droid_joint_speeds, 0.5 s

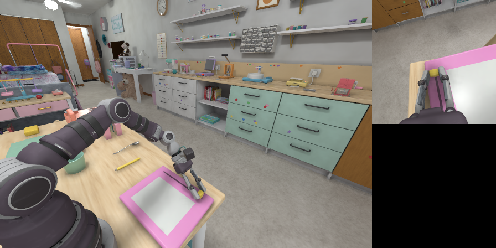R joints -24 68 -14 77 38 39 -101, 317 -74 41, 6 -68 -73, -100 -9 0, 21. Camera 65 -275 419, 64 64 -43, 71 -70 0

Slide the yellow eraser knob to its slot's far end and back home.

[0.00, 0.00, 0.00, 0.00, 0.00, 0.00, 0.00, 0.61]
